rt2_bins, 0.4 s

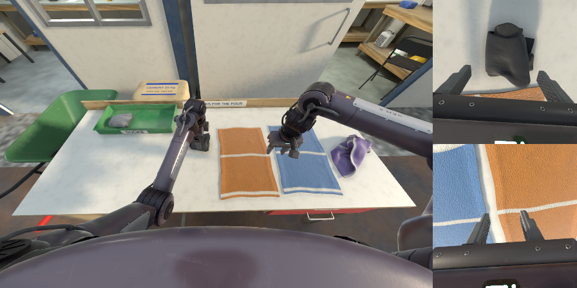R 462 -256 960, 9 0 -100, 4 100 1, 50. L 583 77 904, 10 -1 -100, 99 -9 10, 110. Base. Head 0 54. Camera 129 -2 1483, 58 0 -81, 0 -100 0

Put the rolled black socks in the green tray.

0 128 128 128 128 128 128 140 137 132 106 128 132 137 0 128 128 128 128 128
